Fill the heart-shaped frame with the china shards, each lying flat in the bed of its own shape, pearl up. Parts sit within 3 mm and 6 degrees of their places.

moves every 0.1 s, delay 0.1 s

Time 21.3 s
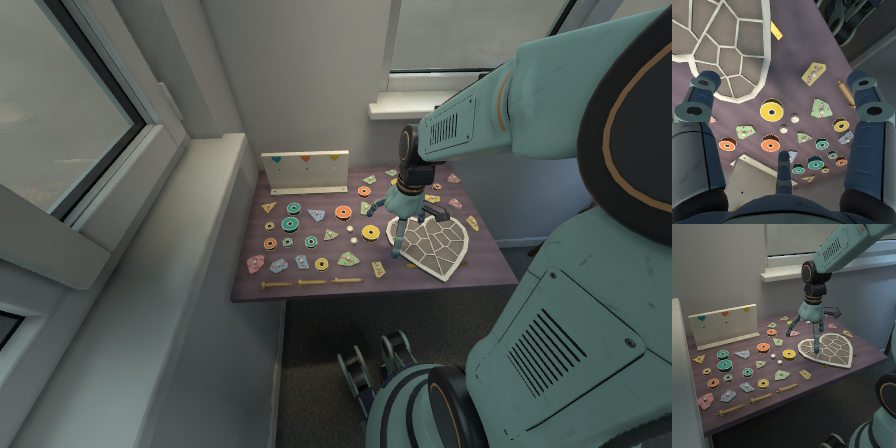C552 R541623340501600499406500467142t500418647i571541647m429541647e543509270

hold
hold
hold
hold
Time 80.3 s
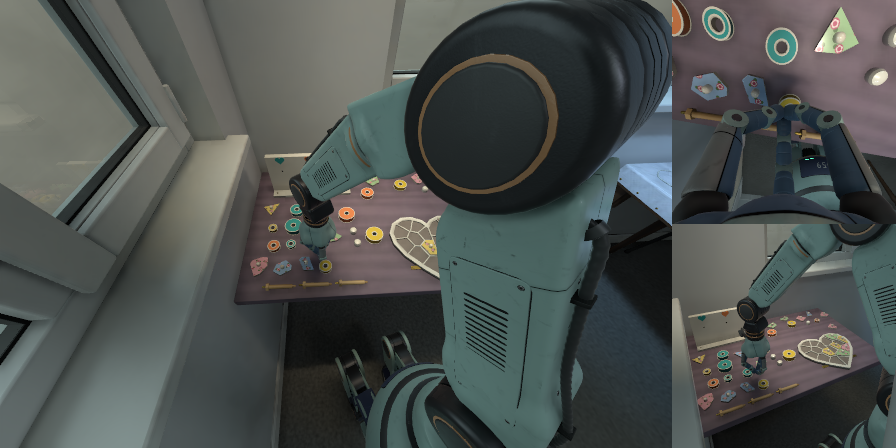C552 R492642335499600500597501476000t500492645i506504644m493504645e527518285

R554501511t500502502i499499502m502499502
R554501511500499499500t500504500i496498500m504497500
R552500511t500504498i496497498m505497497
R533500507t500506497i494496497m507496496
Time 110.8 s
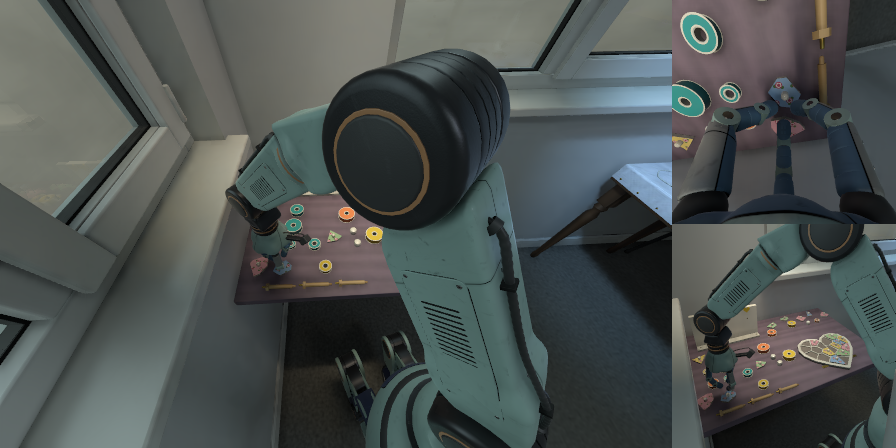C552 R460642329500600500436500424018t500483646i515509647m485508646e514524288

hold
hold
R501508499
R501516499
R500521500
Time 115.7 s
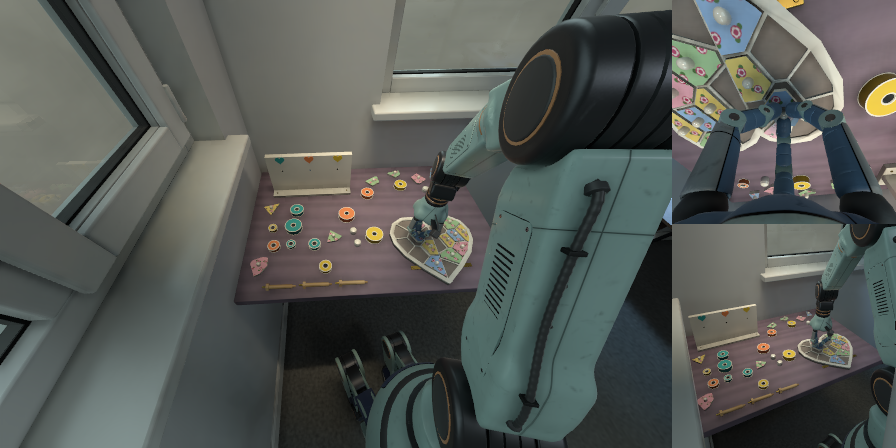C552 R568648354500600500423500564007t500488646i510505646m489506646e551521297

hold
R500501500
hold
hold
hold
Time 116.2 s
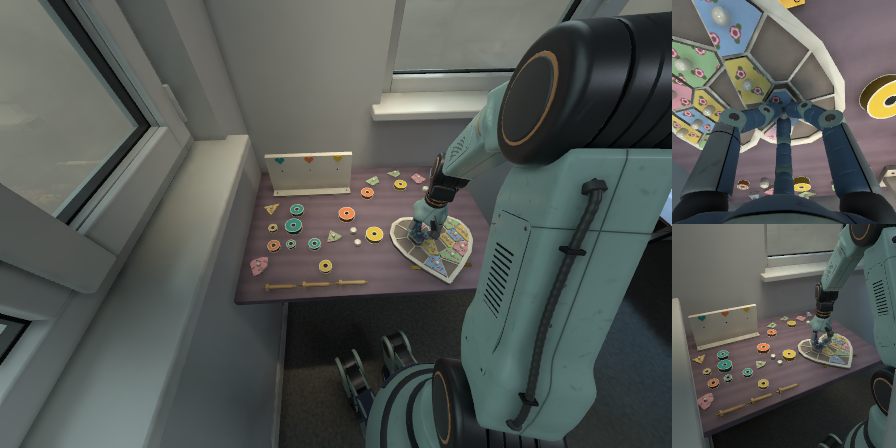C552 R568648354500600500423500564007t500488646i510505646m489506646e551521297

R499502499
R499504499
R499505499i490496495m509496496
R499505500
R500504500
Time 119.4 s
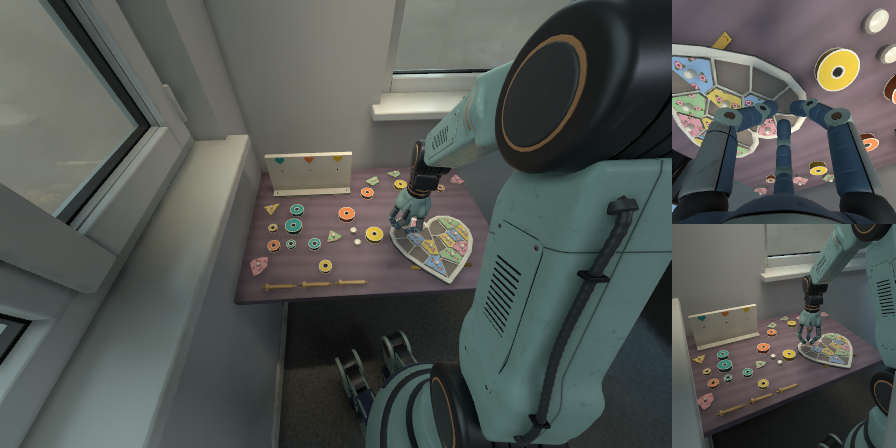C552 R551639354501600500464500593017t500483647i514508646m485508647e546517291

R449500502500548501500
R450500502500548501500
R450500502500548501500
R448500502500548501500
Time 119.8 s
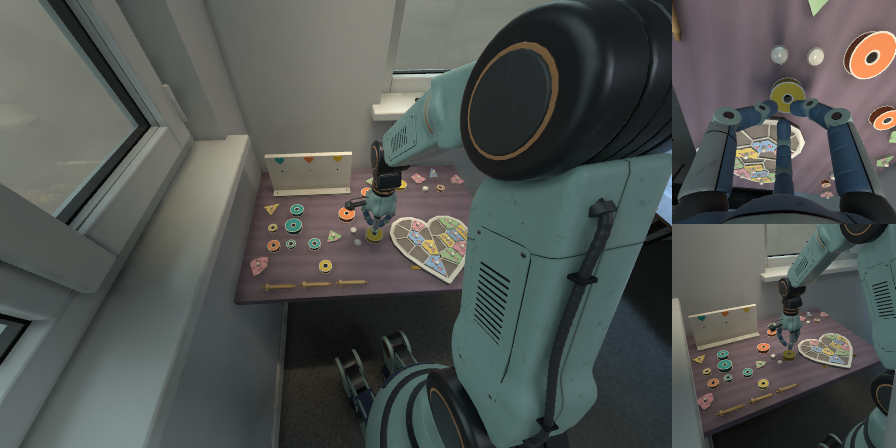C552 R529639356501600500534500594018t500483647i514509646m485508647e539518291

R449501502500545502500
R450501502500540501500
R457502502500530501500
R467505502500518501500
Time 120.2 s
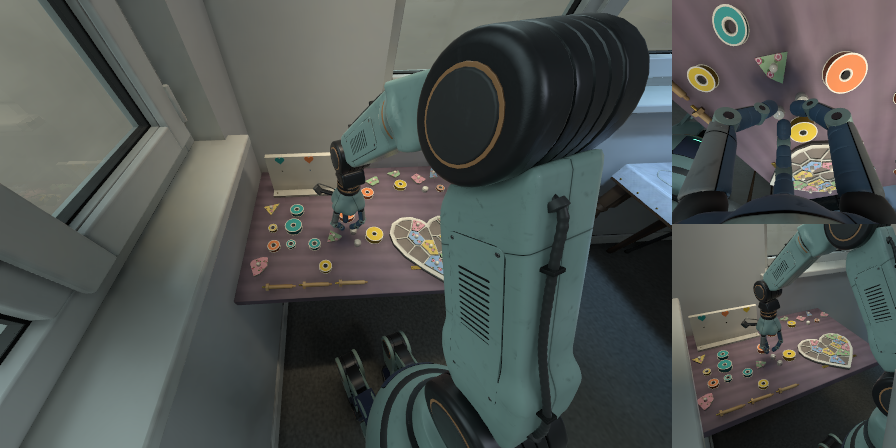C552 R507639357501600500582499557018t500483647i514509646m485508647e532521294

R479507501500509501500
R491506500
R498504500
R501503500
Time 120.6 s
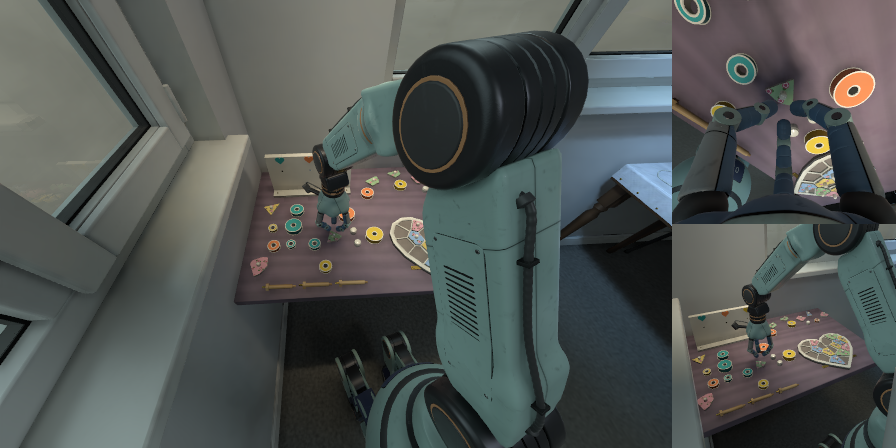C552 R499642357500600500589500546018t500483647i514509646m485508647e528524296

hold
hold
hold
R499508500
R499517500
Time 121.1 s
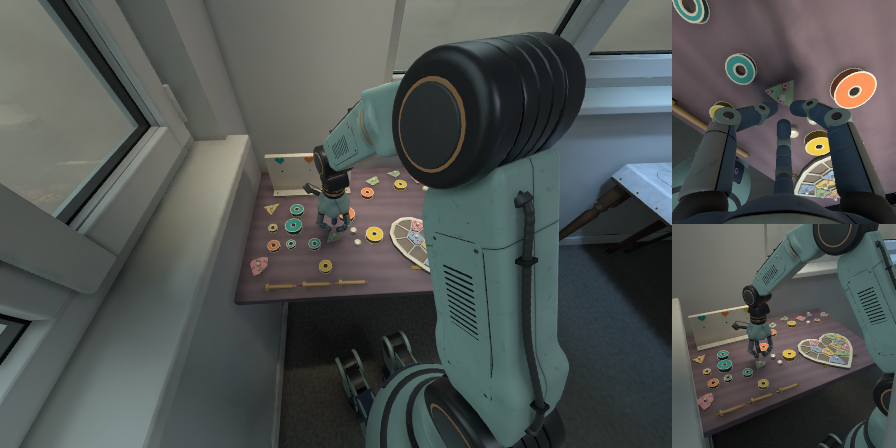C552 R500642357500600500589500546018t500483647i514509646m485508647e528524297

R499521500
R500521500
R500517500
R500513500
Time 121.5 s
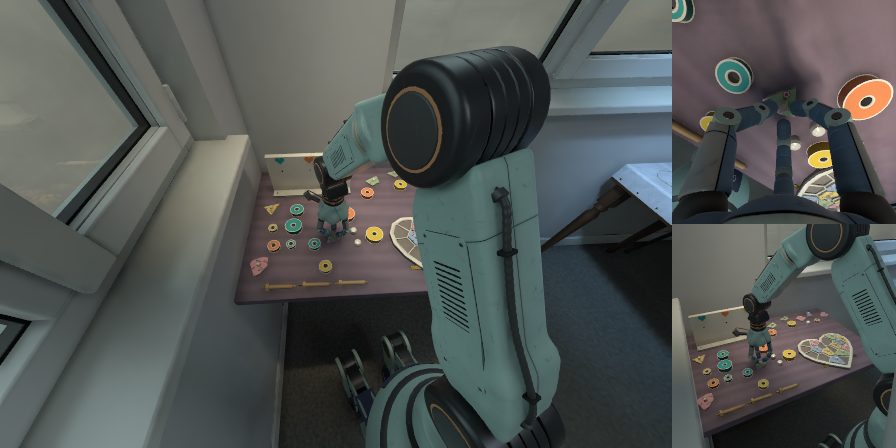C552 R499650357500600500589500546018t500483647i514509646m485508647e526527301

R500506499
hold
R500502500
hold
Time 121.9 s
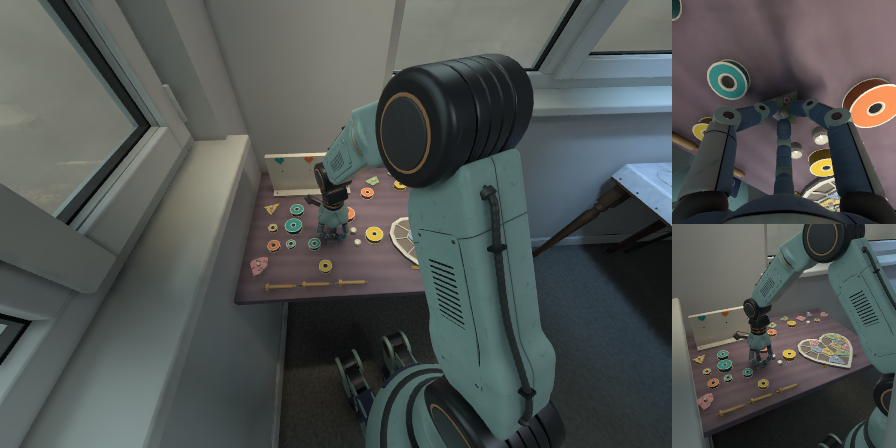C552 R499653357500600500589500546017t500483646i514509646m486508646e525529302

R500502500500501500500t500505500i497498500m504498500
hold
Ri496498500
Rt500501500i496498500m504498500
Rt500499500i496498500m499500500
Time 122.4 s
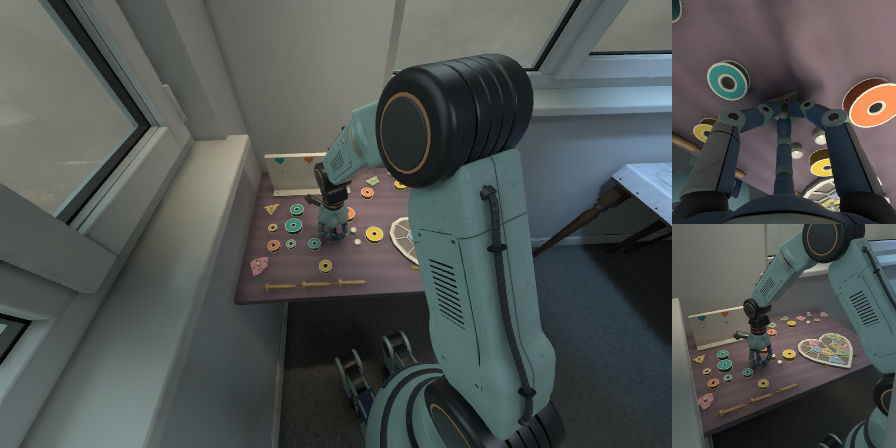C552 R499653357500600500589500546010t500487647i511507646m489507646e525529302

R500502500t500501500i499499500m501499500
Rt500505498i496497497m505497497
Rt500508496i493495495m510495495
R500500500t500508496i492495495
R500492500
R502482500500497500500
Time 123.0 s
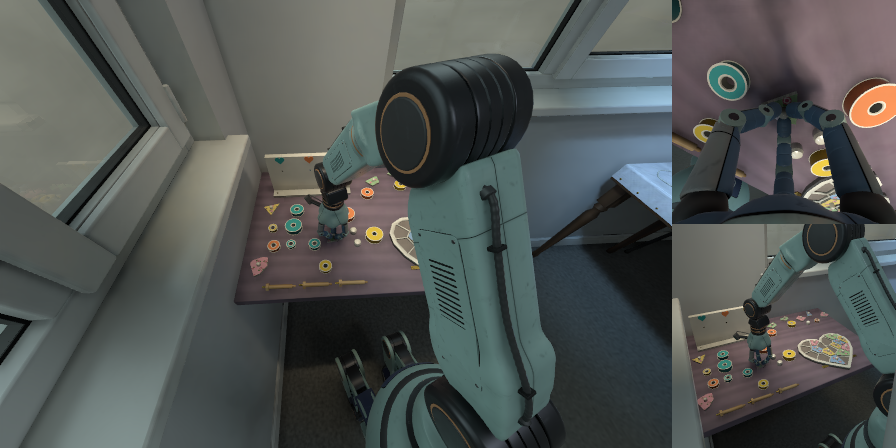C552 R499654357500600500589500546007t500488646i510506646m490506646e525529302

R511474502500483500500
R521473504500468500500
R529481506500460500500
R533491506500456500500
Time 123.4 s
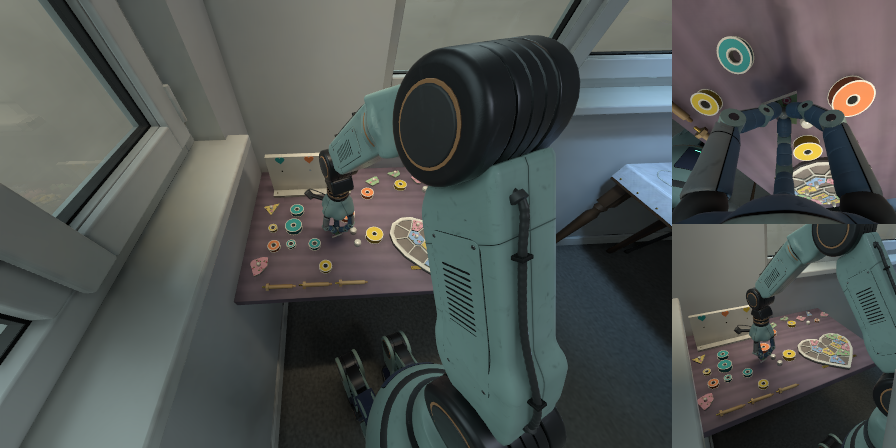C552 R504644358500600500575500566007t500488646i510506646m490506646e529524297

R533497506500454499500
R532499507501453499500
R531500506501453500500
R530501506500454500500
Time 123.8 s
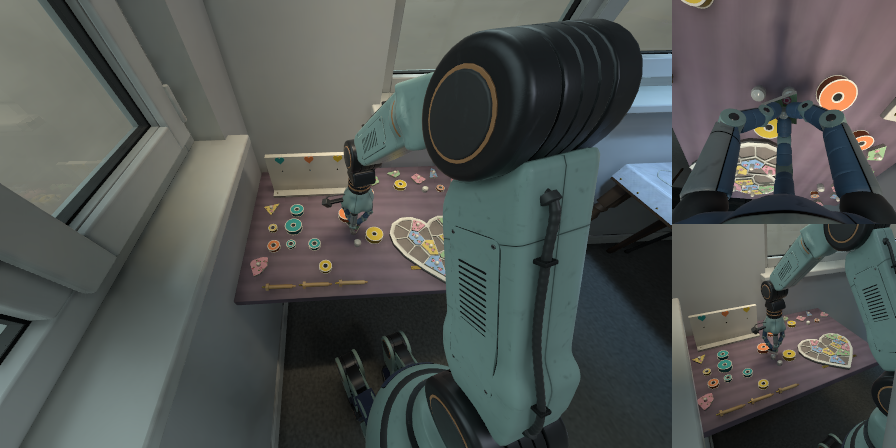C552 R520641361500600500508500600007t500488646i510506646m490506646e536522296

R529500506500454499500
R529500506500454499500
R529500505500454499500
R529500505500453499500m508494495
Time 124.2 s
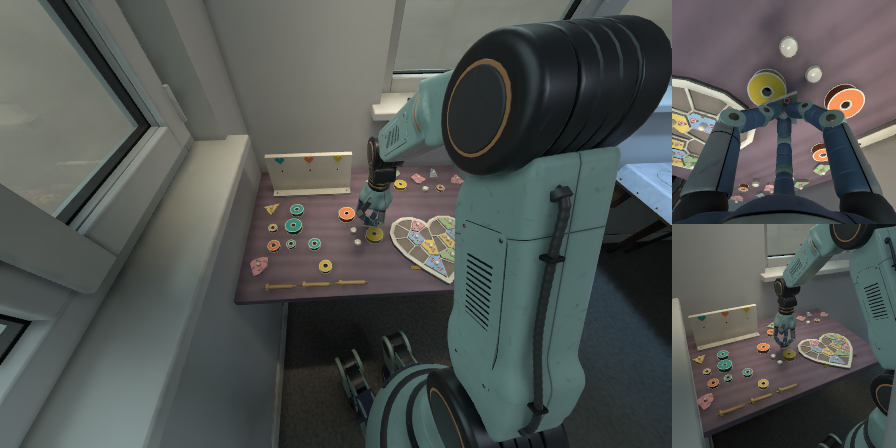C552 R531641363499600500450500587007t500488646i510506646m490506646e539522297

R530500506500453499500
R532500506501454499500
R534500507501454500500
R534501507500455500500
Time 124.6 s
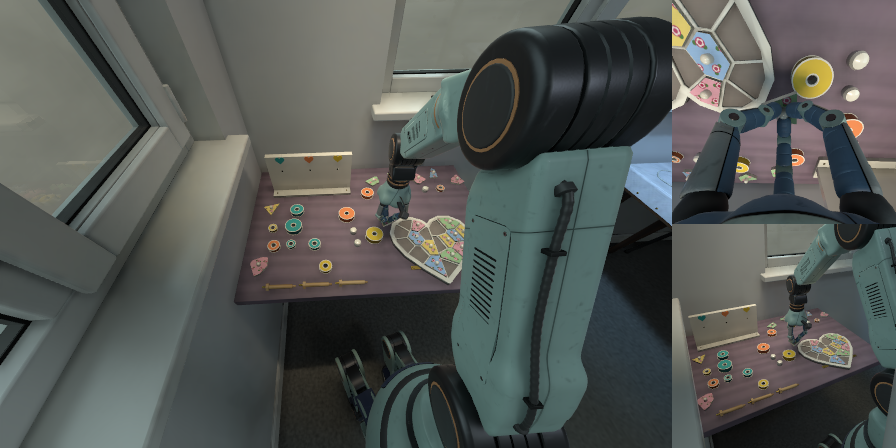C552 R545642365500600500406500534007t500488646i510506646m490506646e543522299

R535503507500458499500
R533506506500464499500
R522510504501478499500
R512513502501490499500
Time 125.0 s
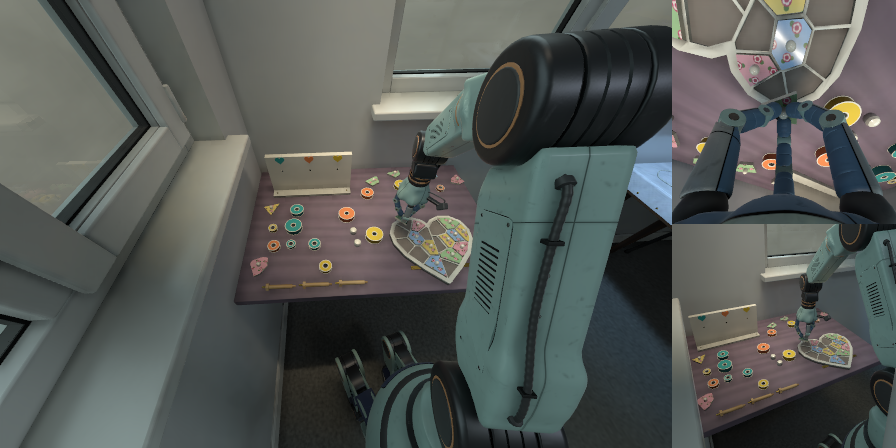C552 R559643368499600499403499474007t500488646i510506646m490506646e549524302

R505511501
R501507501
R500504500
R500503500
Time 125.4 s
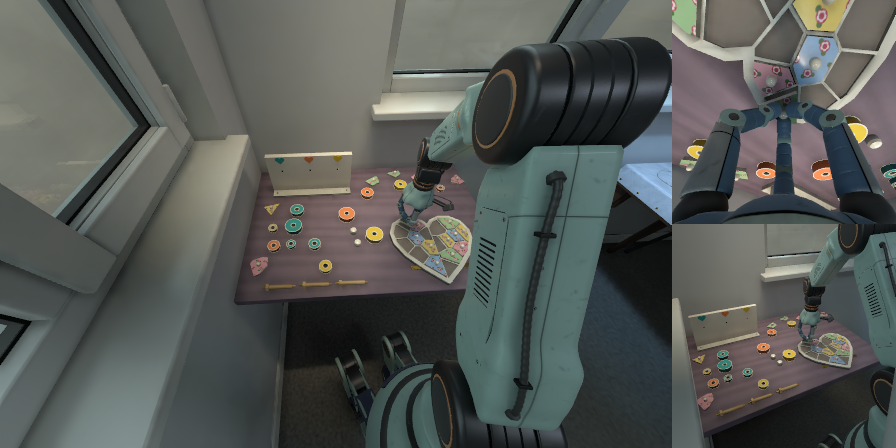C552 R563647368500600500406500466007t500488646i510506646m490506646e550526305

R500502500
hold
hold
hold
R500502499500501500500
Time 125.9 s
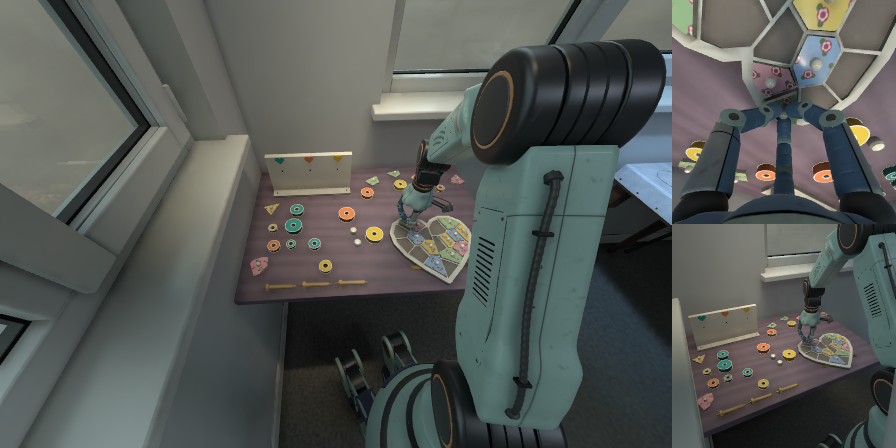C552 R563648368500600500406500466007t500488646i510506646m490506646e550527305

R500504499
R500505499500501500500
R500505500
R500505500
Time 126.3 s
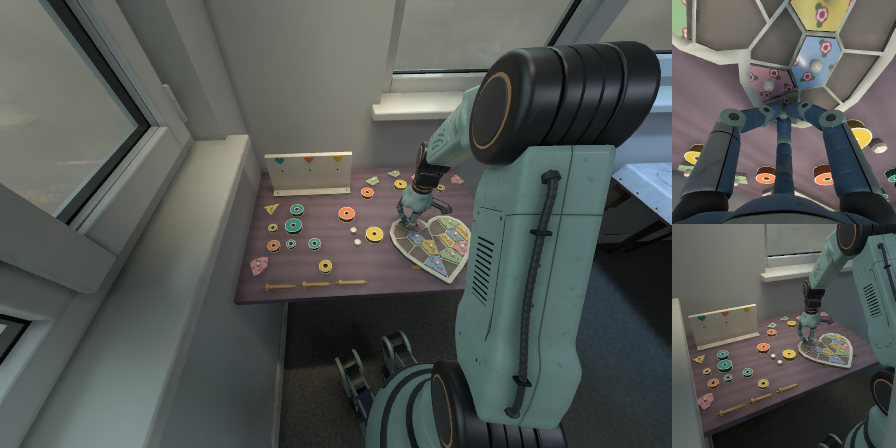C552 R563650368500600500406500467007t500488646i510506646m490506646e550527306

R500504500
R500503500
R500502500i491496495
hold
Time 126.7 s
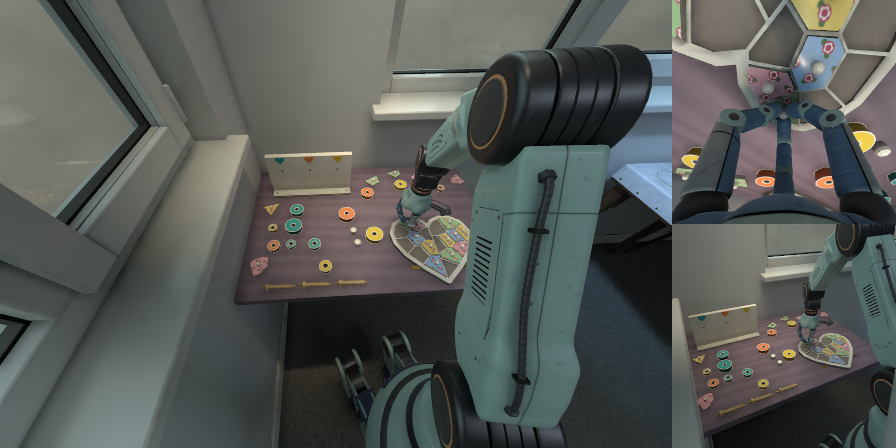C552 R563652368500600500405500467007t500488646i510506646m490506646e550528307

hold
Rt500503499i496498498m504497498
Rt500499500i500499500m501500500
Rt500498500i502501500m498501500
Rt500497500i503502500m497502500
Rm498501500
hold
R500500500
R500499500t500498500m498501500
R499493500
R499483500500501500500t500499500i501500500
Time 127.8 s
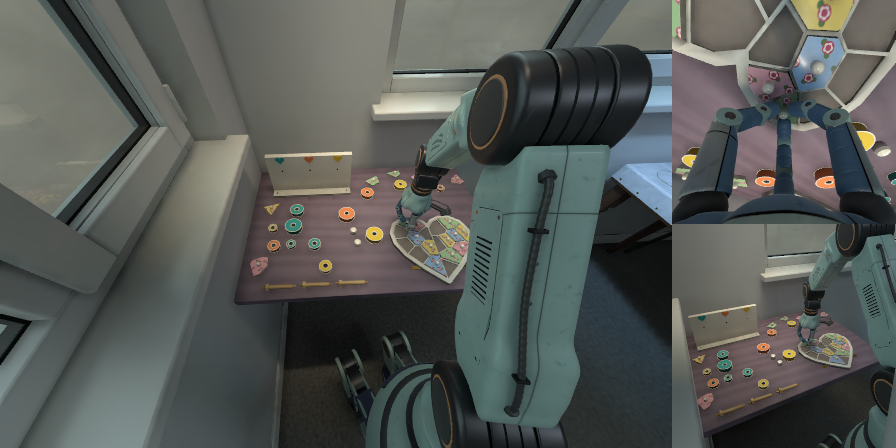C552 R563651368500600500405500467013t500485646i513507646m487508646e550528306

R491476501500503501500i501501501m499500501
R477473504500507502500t500499501i502501501
R462477507500511502500
R452488508499514502500
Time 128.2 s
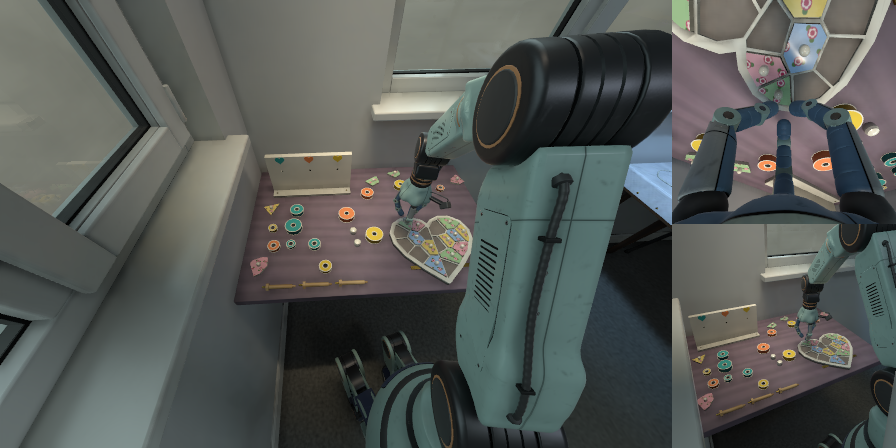C552 R556641369499600501403499475017t500483646i514508647m485508647e546524301

R446497509499516503500
R445500509499516503500
R445500509500517503500
R446500508500519504500
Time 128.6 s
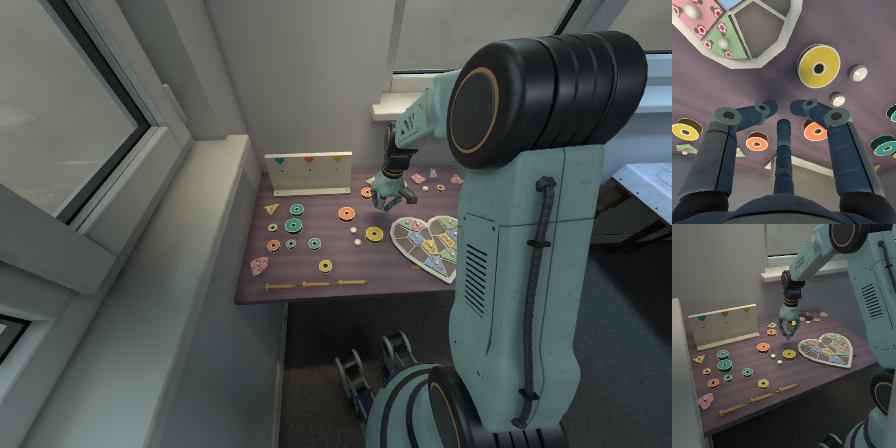C552 R536639373496600500400496495017t500483647i514508647m485508647e541525302

R446500509499520504500
R445500509498520504500
R446501509498520504500
R445500509499520504500
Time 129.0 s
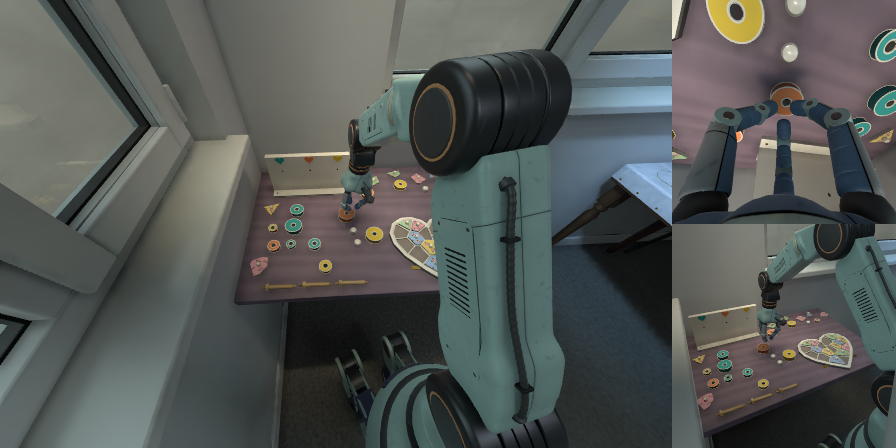C552 R512639377492600500403492524017t500483647i514508647m485508647e533529306

R446499509499519504500
R446500509498519505500
R445501509498519505500
R445500509498519504500
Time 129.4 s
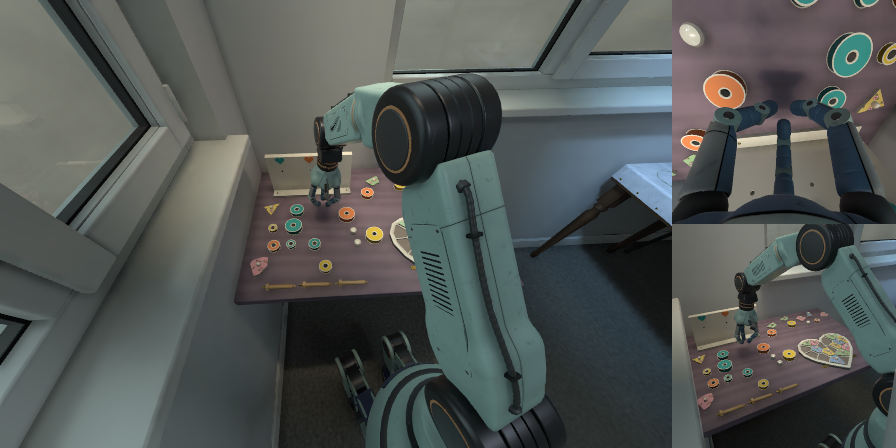C552 R488639382487599501415489551017t500483647i514508647m485508647e525536310

R446500508497517503500
R445500509497516503500
R447500509498515503500
R449500509499513503500
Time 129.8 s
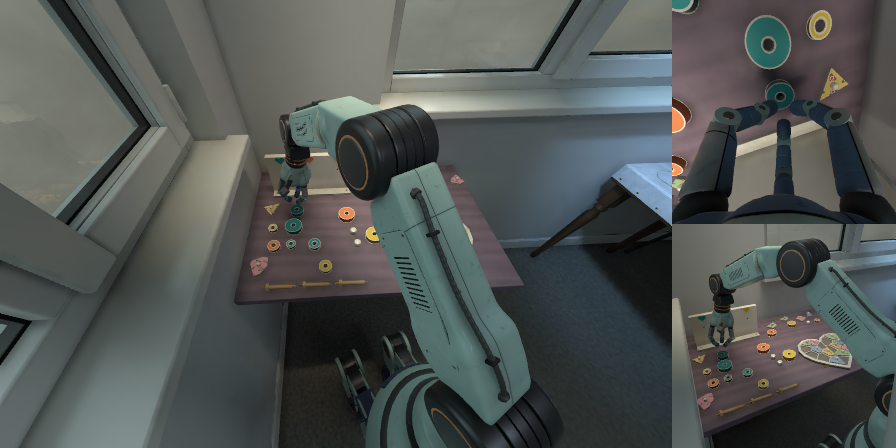C552 R464639386484599501432488572017t500483647i514508647m485508647e514546314

R456502507499510503500
R467505505499506502500
R480506504
R491506502500501501500
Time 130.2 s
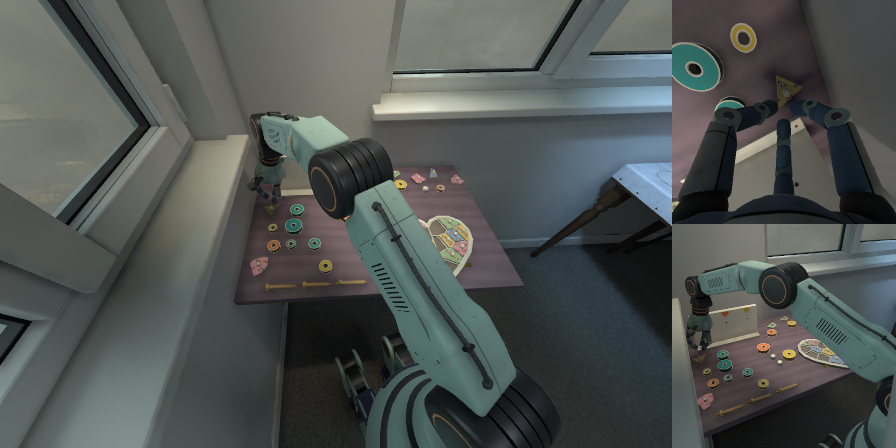C552 R445640389481598501444488582017t500483647i514508647m485508647e505560317

R498504501
R501502500
R501501500
hold
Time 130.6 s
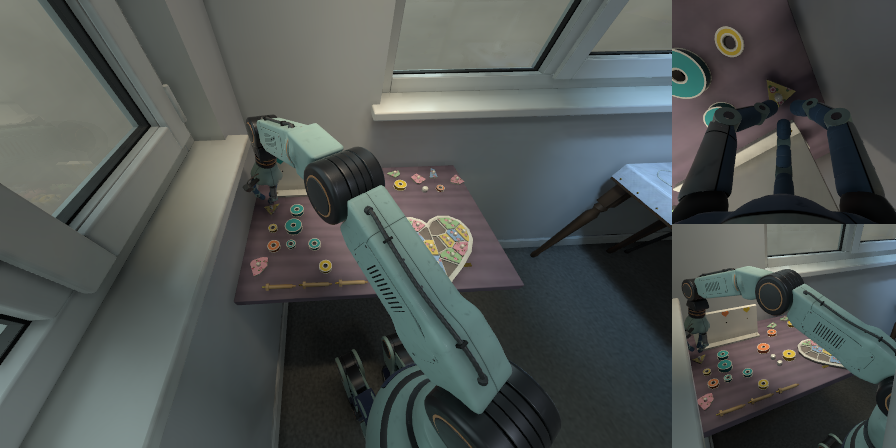C552 R443642390480598501445488582017t500483647i514508647m485508647e503563318

hold
R500508500
R499517499
R499523499
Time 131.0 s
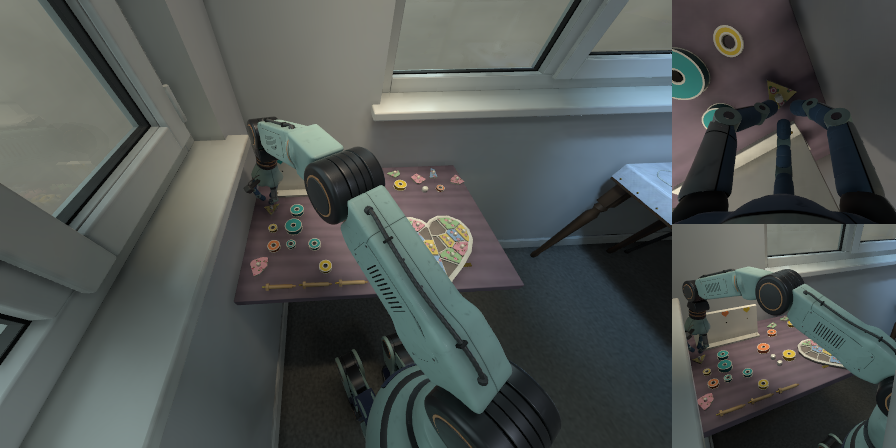C552 R443646390480598501445488582017t500483647i514508647m485508647e503564319

R500522500
R500518500
R500512500
R500506499
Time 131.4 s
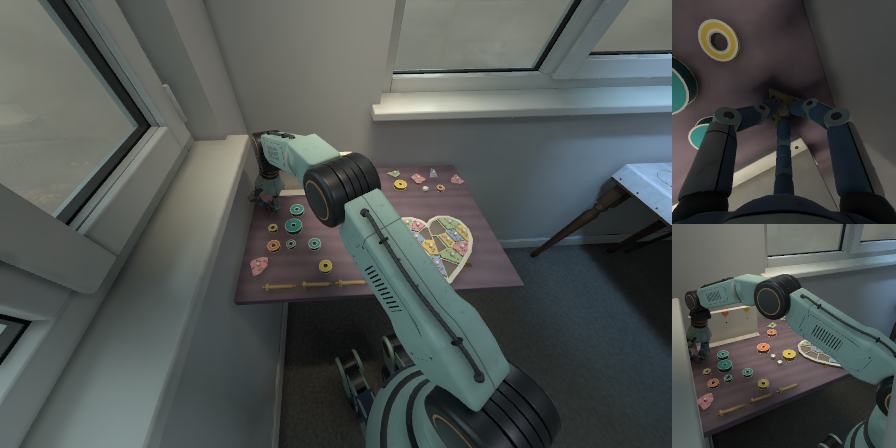C552 R443653389480598501445488582017t500483647i514508647m485508647e502566319

hold
hold
hold
Rt500504500i496497500m504498500
hold
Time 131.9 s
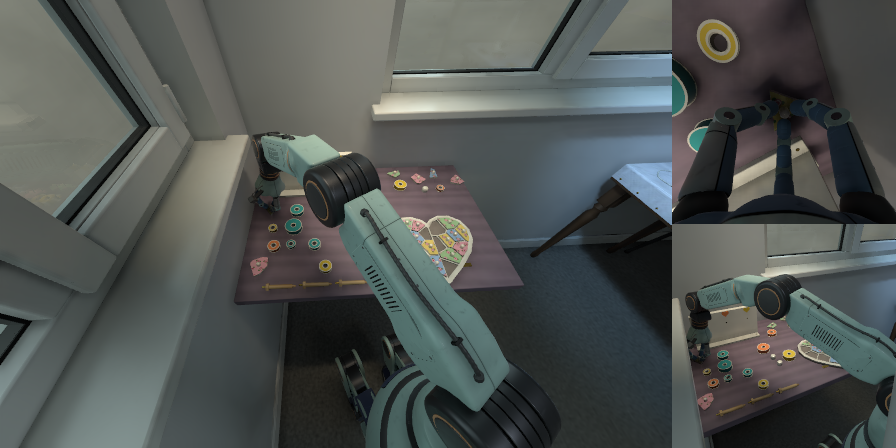C552 R443653389480598502445488582016t500484646i514508647m486508647e502567320

Rt500504500i495497500m504497500
Rt500504500i495497500m500499500
Rt500504500i499500499
Rt500505500
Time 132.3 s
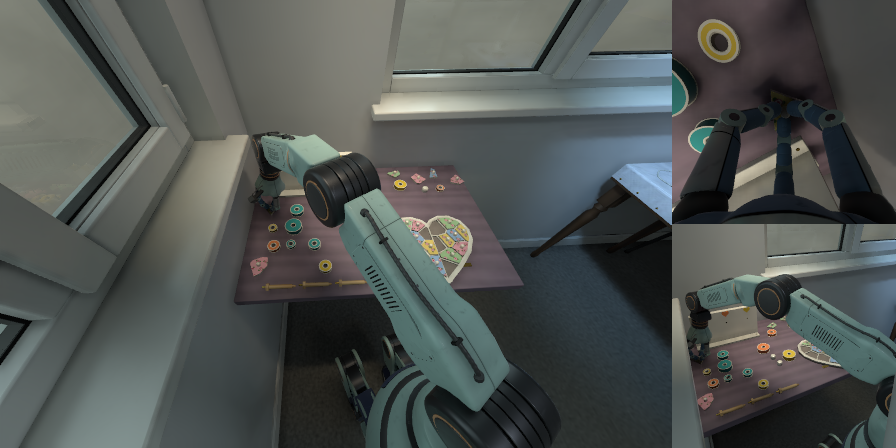C552 R443653389480598502445487582009t500489646i511506648m488507647e502567320

Rt500500499i496498498m502499499
Rt500502498i491495496m507496496
Rt500505497i487493494m511494494
Rt500507497
R500497500
R501487500
